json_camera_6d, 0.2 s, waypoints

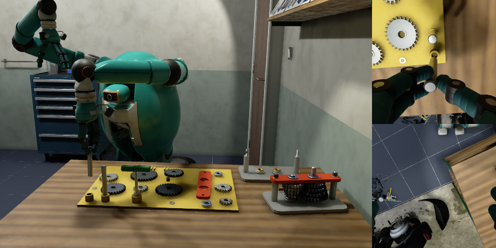R -563 -249 1406, -1 97 24, 90 11 -43, 126, tips 0 -75 146, 12 74 147, -12 74 147. L -297 75 1024, -1 97 24, -19 23 -95, 4, tips 0 11 145, 12 -9 146, -12 -12 147. Base. Camera 507, 1 -97 -24
{"right": {"position": [-0.563, -0.249, 1.406], "rotation": [0.440, -0.215, 0.872, 0.898, 0.112, -0.425], "gripper": 0.126, "thumb": [0.000, -0.075, 0.146], "index": [0.012, 0.074, 0.147], "middle": [-0.012, 0.074, 0.147]}, "left": {"position": [-0.297, 0.075, 1.024], "rotation": [0.982, 0.053, -0.182, -0.190, 0.230, -0.954], "gripper": 0.004, "thumb": [0.000, 0.011, 0.145], "index": [0.012, -0.009, 0.146], "middle": [-0.012, -0.012, 0.147]}, "base": [0.000, 0.000, 0.000]}

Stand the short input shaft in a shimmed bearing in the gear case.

{"right": {"position": [-0.563, -0.249, 1.406], "rotation": [0.440, -0.215, 0.872, 0.898, 0.112, -0.425], "gripper": 0.126, "thumb": [0.000, -0.075, 0.146], "index": [0.012, 0.074, 0.147], "middle": [-0.012, 0.074, 0.147]}, "left": {"position": [-0.273, 0.029, 1.023], "rotation": [0.983, 0.056, -0.173, -0.181, 0.238, -0.954], "gripper": 0.000, "thumb": [0.000, 0.006, 0.143], "index": [0.012, -0.006, 0.145], "middle": [-0.012, -0.006, 0.145]}, "base": [0.000, 0.000, 0.000]}
